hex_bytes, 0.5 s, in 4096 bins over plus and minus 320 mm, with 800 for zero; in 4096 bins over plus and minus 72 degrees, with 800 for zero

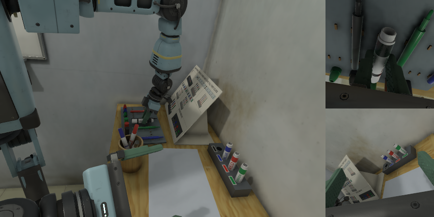R 30 259 196, 85 10 52, 34 65 -68, 110. L -42 469 706, -33 94 -7, 22 0 -98, 19. Base. Camera 503, 5 49 87, 99 -11 0

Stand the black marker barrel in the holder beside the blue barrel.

80080080080080080000080F91C62D7FD95A8B0FFF800800800
